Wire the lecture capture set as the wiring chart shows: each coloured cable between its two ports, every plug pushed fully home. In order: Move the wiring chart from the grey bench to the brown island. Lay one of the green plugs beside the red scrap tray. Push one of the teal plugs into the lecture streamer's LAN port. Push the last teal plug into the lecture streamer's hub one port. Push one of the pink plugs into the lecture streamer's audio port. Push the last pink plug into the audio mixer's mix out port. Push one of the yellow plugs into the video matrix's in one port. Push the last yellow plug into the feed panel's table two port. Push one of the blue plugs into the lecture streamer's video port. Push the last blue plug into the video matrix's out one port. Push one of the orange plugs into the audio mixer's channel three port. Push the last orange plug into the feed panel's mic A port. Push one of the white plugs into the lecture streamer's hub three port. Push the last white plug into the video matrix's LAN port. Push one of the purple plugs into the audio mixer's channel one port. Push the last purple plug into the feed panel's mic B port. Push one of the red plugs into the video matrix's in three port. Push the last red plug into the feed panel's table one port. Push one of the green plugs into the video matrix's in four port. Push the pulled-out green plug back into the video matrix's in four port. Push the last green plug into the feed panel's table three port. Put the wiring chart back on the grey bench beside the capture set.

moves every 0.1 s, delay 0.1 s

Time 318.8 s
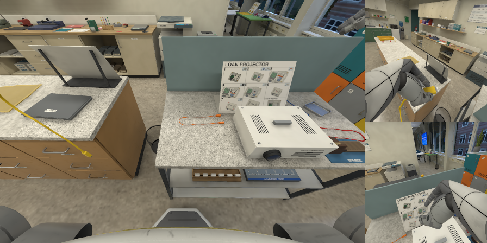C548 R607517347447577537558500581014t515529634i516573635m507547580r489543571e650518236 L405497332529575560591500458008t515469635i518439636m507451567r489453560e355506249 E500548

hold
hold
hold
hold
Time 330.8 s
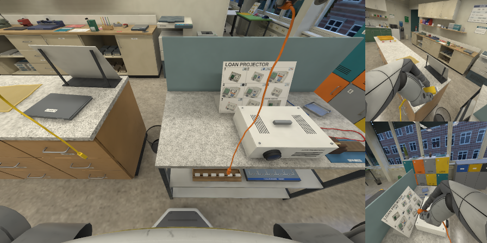C548 R553502332502574567600501497001t516536634i518558636m507548568r489547560e602462266 L405497332529574560591500457008t515469634i518439636m507452568r489453560e355506250 E500548

R500485491t504531487 Lt506484496
R500494495t503523492i504476489 Lt506484496
Rt502514496i502484494m500501499 Lt507484496
Lt507484496
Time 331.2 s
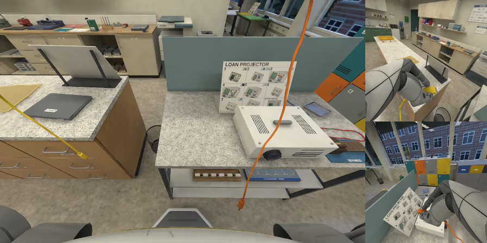C548 R552497329501575567600501498001t516536634i518558636m507548568r489547560e603461262 L405497332529575560591500458008t515469634i518439636m507452568r489453560e356506249 E500548

Ri503484493 Lt507484496
Rt503516495m500500501 Lt507484496
Lt507484496
Lt507484496
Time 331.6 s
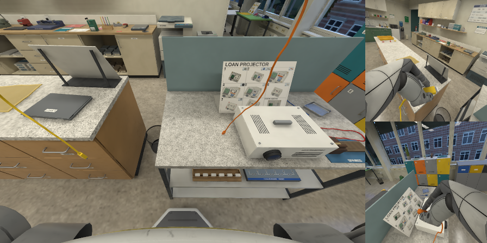C548 R553497329501575567600501498002t516535634i518558635m507549567r489547560e603461262 L405497332529575560591500458008t515469634i518439636m507452568r489453560e356506249 E500548

Lt507484496
Lt507484496
Lt507484496
Lt507484496
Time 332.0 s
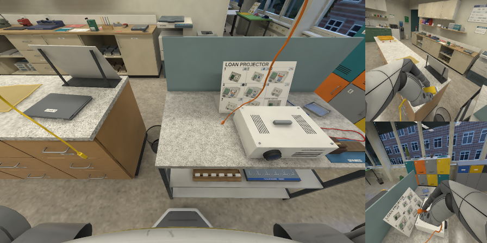C548 R553497329501575567600501498002t516535634i518558635m507549568r489547560e603461262 L405497332529575560591500458008t515469634i518439636m507452568r489453560e356506249 E500548

Lt507484496
Lt507484496
Lt507484496
Lt507484496
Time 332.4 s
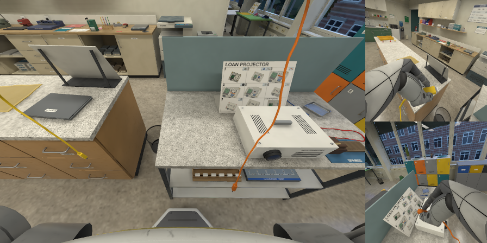C548 R553497329501575567600501498002t516535634i518558635m507549568r489547560e603461262 L405497332529575560591500458008t515469634i518439636m507452568r489453560e356506249 E500548

Lt507484496
Lt507484496
Lt507484496
Lt507484496
